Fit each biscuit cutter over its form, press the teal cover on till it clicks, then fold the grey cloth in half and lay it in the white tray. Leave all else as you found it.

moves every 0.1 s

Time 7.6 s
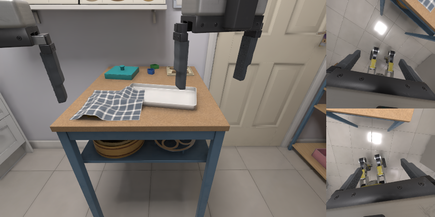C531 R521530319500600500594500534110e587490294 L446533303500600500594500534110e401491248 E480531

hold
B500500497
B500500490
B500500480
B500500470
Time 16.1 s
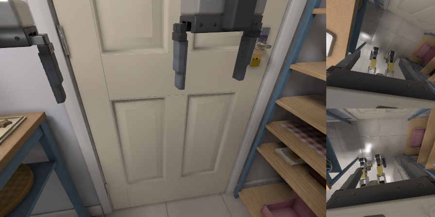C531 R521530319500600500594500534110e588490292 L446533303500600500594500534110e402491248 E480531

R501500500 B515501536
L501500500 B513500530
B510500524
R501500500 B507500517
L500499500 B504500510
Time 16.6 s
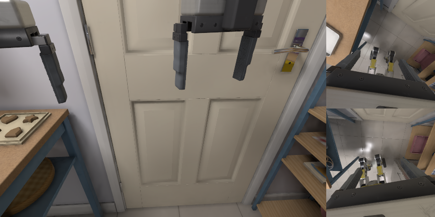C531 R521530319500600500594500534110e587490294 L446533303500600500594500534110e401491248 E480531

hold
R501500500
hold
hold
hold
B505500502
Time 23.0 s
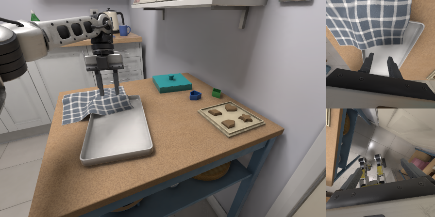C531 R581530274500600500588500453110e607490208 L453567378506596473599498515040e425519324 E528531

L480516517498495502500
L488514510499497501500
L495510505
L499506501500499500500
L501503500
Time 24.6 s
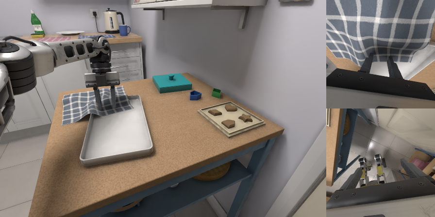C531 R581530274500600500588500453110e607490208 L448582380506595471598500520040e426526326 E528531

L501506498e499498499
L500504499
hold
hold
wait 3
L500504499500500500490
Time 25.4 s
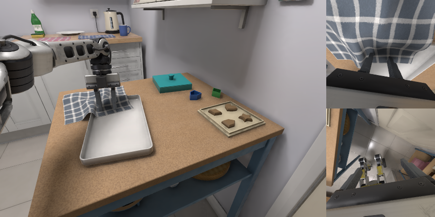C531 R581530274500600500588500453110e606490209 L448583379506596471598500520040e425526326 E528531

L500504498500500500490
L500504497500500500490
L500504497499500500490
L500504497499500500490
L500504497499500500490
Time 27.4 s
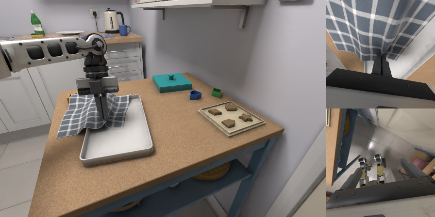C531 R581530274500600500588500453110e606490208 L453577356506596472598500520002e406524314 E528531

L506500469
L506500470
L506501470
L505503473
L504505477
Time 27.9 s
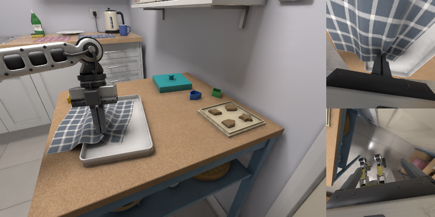C531 R581530274500600500588500453110e606490208 L456578340506596472598500520002e398528308 E528531

L503507483
L503508487
L502507491
L501505495
L500503498
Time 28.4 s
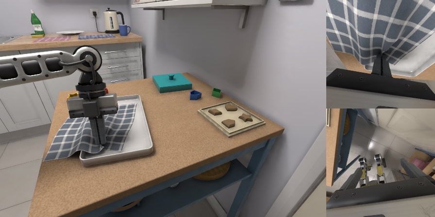C531 R581530274500600500588500453110e606490208 L457581333506596471598500520002e396530306 E528531

hold
hold
hold
L502503500500500500513e502494501
L503505501500500500528e502496502
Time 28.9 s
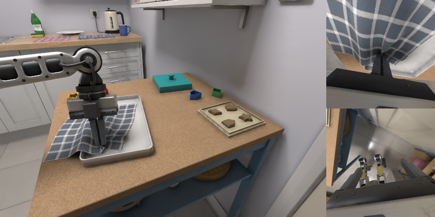C531 R581530274500600500588500453110e607490208 L458582333506595471598500520016e396530306 E528531

L504503501e503498503
L504501501500500500508
L503501501
L502500501
L501497501
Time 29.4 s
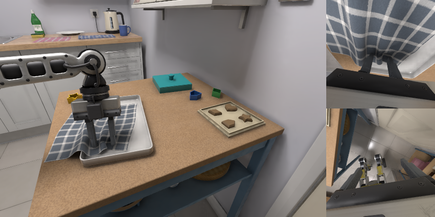C531 R581530274500600500588500453110e607490208 L459583334506596471598500520038e397529308 E528531

L500492503
L498484506
L496478509501500501539
L492475515503500501500
L486476522505499502500
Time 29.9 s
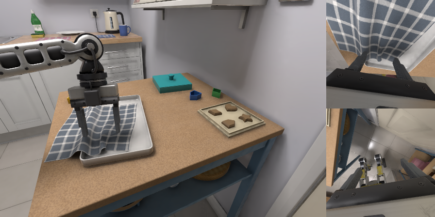C531 R581530274500600500588500453110e607490208 L457574338505596473598500520077e398527308 E528531

L478482531508499503500
L472489537511498504500
L467495541513498504500
L465498543514498504500e496499495
L464500543515498504500
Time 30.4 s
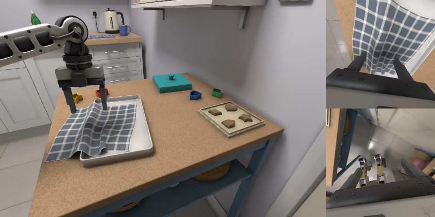C531 R581530274500600500588500453110e607490208 L442568357500600492597502523077e397526307 E528531

L464500544515498504500
L464501544515498504500
L465501544515498504500
L465501544515497504500
L465501544515497504500
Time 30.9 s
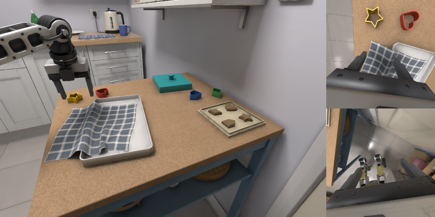C531 R581530274500600500588500453110e606490208 L425568378494599516596501527077e397527306 E528531

L467503541514498504500
L472506536512499503500
L479508527509499502500
L486509519506499502500
L493508511504500501500e502497503
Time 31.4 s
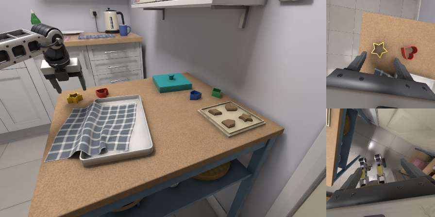C531 R581530274500600500588500453110e607490208 L410571397488593535595500531077e398528308 E528531

L498506505e500497499
L500502502
hold
hold
hold
L499503501
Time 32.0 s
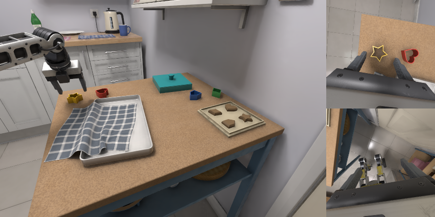C531 R581530274500600500588500453110e607490208 L410572399488592537595500531077e399527309 E528531

L498506502
L498510504
L498513506
L498515506
L498513506
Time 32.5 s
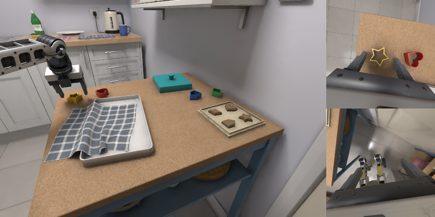C531 R581530274500600500588500453110e606490208 L409577401488592537595500531077e400528310 E528531

L499509504
L499506502e501505503
Le500505502
hold
L500500500
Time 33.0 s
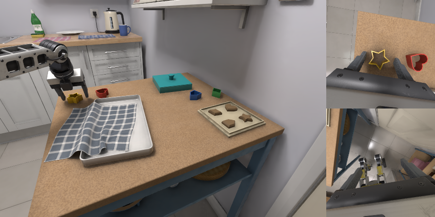C531 R581530274500600500588500453110e607490208 L408581402488592537595500531077e401530311 E528531

L500500500500500500468
hold
hold
hold
L500499500
L500496500500500500493
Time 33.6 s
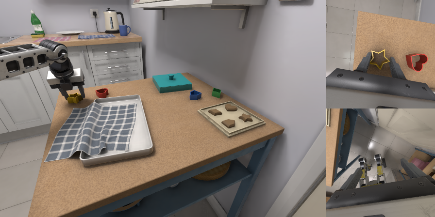C531 R581530274500600500588500453110e607490208 L408581402488592537595500531051e401530311 E528531

L501490500500500500504
L505482499500501500500
L510475498499502500500
L519471496499505500500
L528471494499507500500
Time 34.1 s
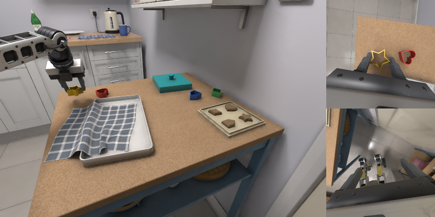C531 R581530274500600500588500453110e606490208 L413571401490592537596500527051e401527311 E528531

L539476491498509500500
L547483489498510500500
L551492488498510500500
L553497488498510500500
L554500488498511500500e513490508
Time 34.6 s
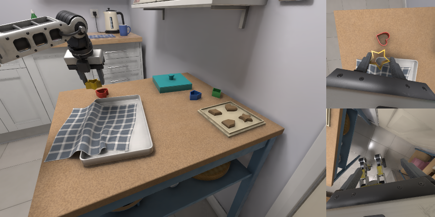C531 R581530274500600500588500453110e607490208 L437563396495593535600501510051e405523314 E528531

L555500487498511499500
L555500487499511499500
L555500488499511500500
L554500488499510500500
L554500487499510499500
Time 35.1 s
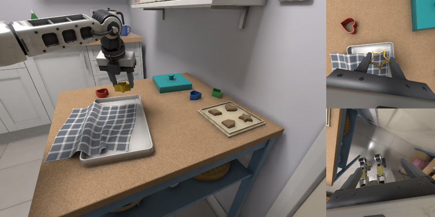C531 R581530274500600500588500453110e607490208 L467563389502594533599501490051e415519319 E528531

L554501487499511499500e525491510
L555500487500511499500e528490510
L555499488500511499500e530492510
L554500488500511499500
L554500488500511499500
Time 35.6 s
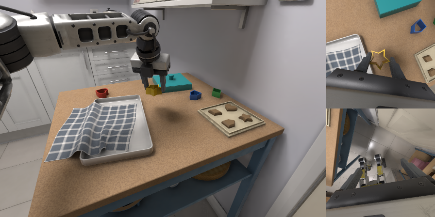C531 R581530274500600500588500453110e606490208 L493563383509594532596500472051e431515325 E528531

L554500487500511499500
L554500487500511499500
L554500488501510499500
L555500488501510499500
L555500487501511499500e542499500
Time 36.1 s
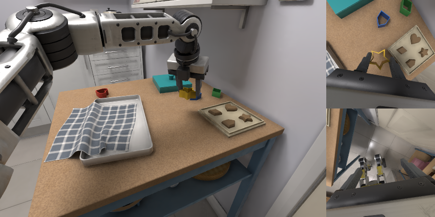C531 R581530274500600500588500453110e606490208 L525563375517594529588499452051e451514328 E528531

L554499487501511499500e543498497
L554499487502511499500
L554501488502511499500
L553504488502510499500
L550508488502510499500
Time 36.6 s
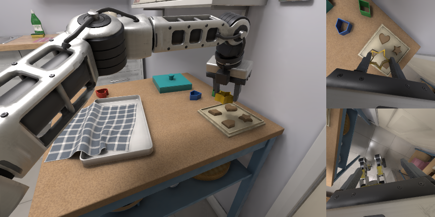C531 R581530274500600500588500453110e607490208 L552563369523593527577499437051e475516325 E528531

L546513489502509499500
L536516492502507498500
L526516494501506499500
L514512498
L507507499
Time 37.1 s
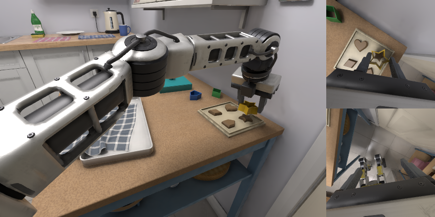C531 R581530274500600500588500453110e607490208 L571571364528593526568500426051e491523319 E528531

L501503500501500499500
L500501500
hold
hold
L500503500
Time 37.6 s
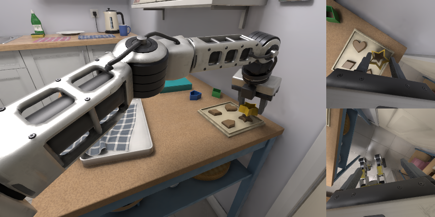C531 R581530274500600500588500453110e607490208 L572572364529592526568500426051e491524319 E528531

L500506500
L500510500
L500512500
L499513500
L499511500
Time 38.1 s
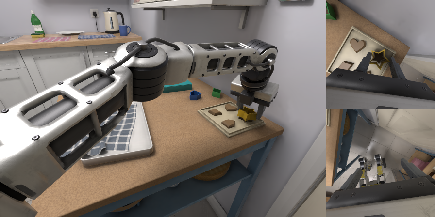C531 R581530274500600500588500453110e607490208 L572577364529592526568500426051e490526320 E528531

L500508500
L500505500
hold
L500501500
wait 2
L500501500500499500512
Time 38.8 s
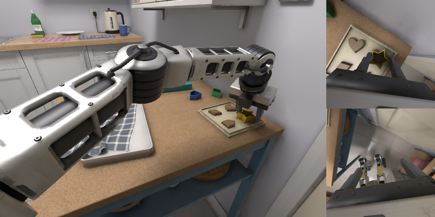C531 R581530274500600500588500453110e607490208 L572579364529592526568500426051e490527320 E528531

hold
hold
hold
L500498499
L499494498
L495488498
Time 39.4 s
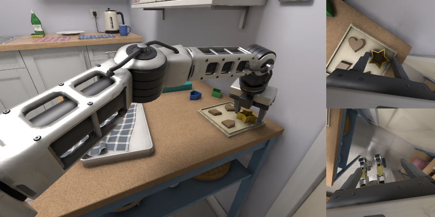C531 R581530274500600500588500453110e607490208 L572579364529592527568500427063e490526320 E528531

L491481497499499500500
L484478497498495498513
L477478500497489496500
L468482505496483493500
L461488510495479491500e455486512
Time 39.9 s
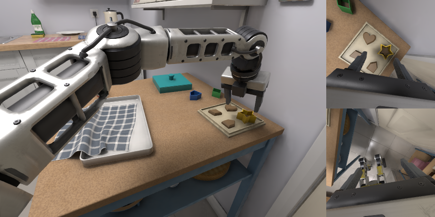C531 R581530274500600500588500453110e607490208 L562568364530591528578493438076e477519325 E528531

L456494513494476490500e451490510
L454498514493475489500e451494508
L454500514492474489500
L453500514492474489500
L453500514492474488500
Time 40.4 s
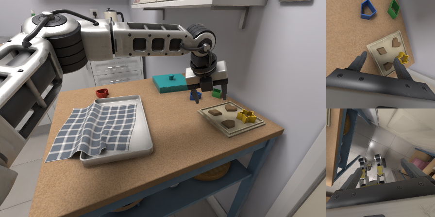C531 R581530274500600500588500453110e607490208 L537567371535588532594470482076e451516328 E528531

L453500514492475488500
L454501514492475488500
L454501514491475488500
L454500514491476487500
L454499514491476487500e462507487
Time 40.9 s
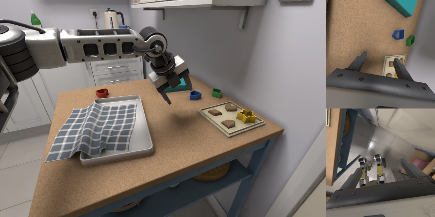C531 R581530274500600500588500453110e607490208 L512567378540585535581450530076e427520325 E528531

L454500514491476487500e465507486
L454500514490476487500
L453500515490476487500
L453500515490476486500
L454500514490477486500
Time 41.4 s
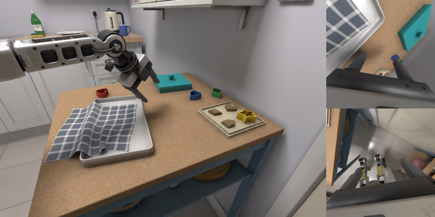C531 R581530274500600500588500453110e607490208 L487566386544581539544443569076e409526317 E528531

L454500514490477486500
L454500514489477486500
L453501514489478485500
L453500515489478485500
L454500515489478485500
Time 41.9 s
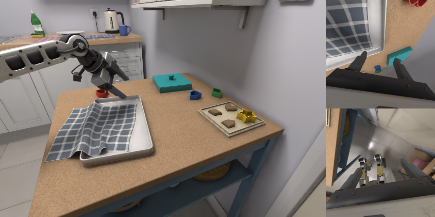C531 R581530274500600500588500453110e607490208 L462566394548576543495454589076e398532309 E528531

L454500514488478485500
L454500514488478485500
L454501514488479485500
L454503514488479485500
L459504513489481486500
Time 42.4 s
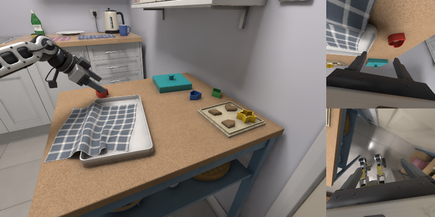C531 R581530274500600500588500453110e607490208 L437567401552572546450482585076e395535306 E528531

L468506513491484488500e504498504
L479508512494489491500e506496507
L490509510496493495500
L498508507498496498500
L502506505
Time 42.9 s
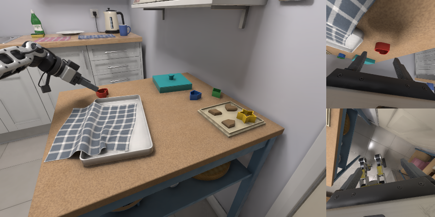C531 R581530274500600500588500453110e607490208 L427570407553570548434500575076e398534308 E528531

L502503503
hold
L500501500
hold
hold
L502502502
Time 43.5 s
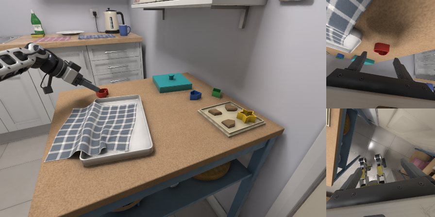C531 R581530274500600500588500453110e607490208 L428572408553570548433500574076e398534309 E528531

L504506504500501500500
L508510507
L510513509
L511514509
L510513509
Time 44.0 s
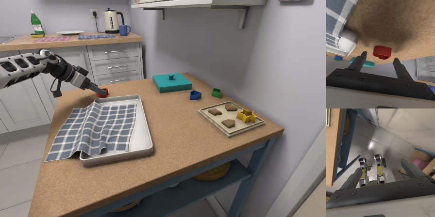C531 R581530274500600500588500453110e607490208 L432578412554570547434500575076e402535313 E528531

L507509507
L505506504
L502503502
hold
hold
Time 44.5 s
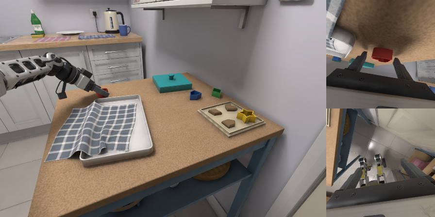C531 R581530274500600500588500453110e606490208 L434580413554570548434500575076e405536315 E528531

L500500500500500500468
hold
hold
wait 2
L500496500500500500494
L500491499
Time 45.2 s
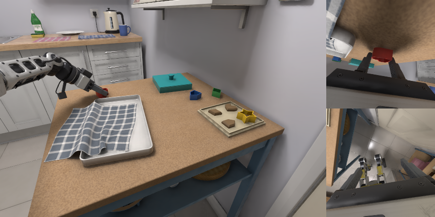C531 R581530274500600500588500453110e607490208 L434580413554570548434500575049e405535315 E528531

L503482499500499500500
L509475498499498500500
L517471496499496500500
L526471494499495501500
L535476492498493501500
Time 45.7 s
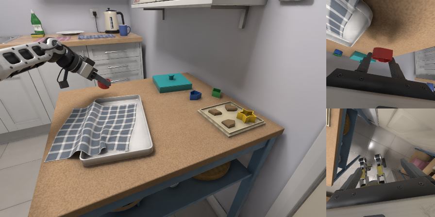C531 R581530274500600500588500453110e607490208 L441567412551571550430500571049e403531313 E528531

L543483490498492501500
L548491489498491501500
L550496488499491501500e508486504
L551499488499491501500
L551499488499491500500
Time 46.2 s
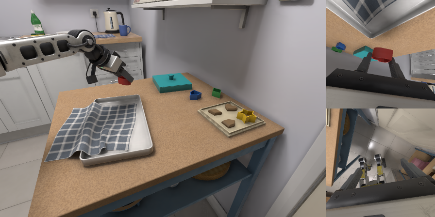C531 R581530274500600500588500453110e606490208 L466562406540573555419500559049e406524314 E528531

L551501488498491500500
L551500488499491500500
L551500488499491500500
L550500488500491500500e536481513
L550501488500490500500
